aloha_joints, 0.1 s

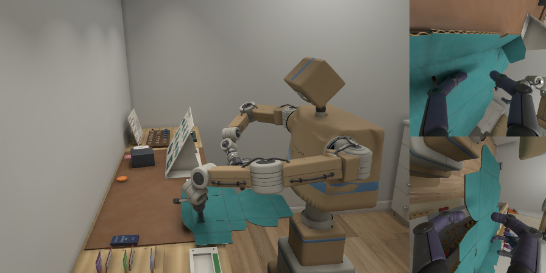R joints 86 63 -110 118 -27 32 53, 283 -146 29, -18 85 -49, -1 50 87, 45, tips 0 -31 130, 0 31 131. L joints 92 15 -102 55 -46 45 -122, 499 37 42, -10 -73 -67, 8 -68 73, 43, tips 0 31 146, 0 -28 146. Torso joints 463. Base. Camera 560 1185 693, -7 -95 -30, -100 8 -3
[1.603, 0.269, -1.787, 0.956, -0.801, 0.784, -2.127, 0.34, 0.000, 0.031, 0.146, 0.000, -0.028, 0.146, 1.510, 1.108, -1.913, 2.053, -0.475, 0.561, 0.931, 0.36, 0.000, -0.031, 0.130, 0.000, 0.031, 0.131, 0.463, 0.000, 0.000, 0.000]

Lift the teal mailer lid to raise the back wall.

[1.583, 0.268, -1.789, 0.946, -0.791, 0.788, -2.133, 0.49, 0.000, 0.031, 0.146, 0.000, -0.049, 0.148, 1.495, 1.051, -1.967, 2.025, -0.412, 0.529, 0.926, 0.36, 0.000, -0.031, 0.131, 0.000, 0.030, 0.131, 0.462, 0.000, 0.000, 0.000]
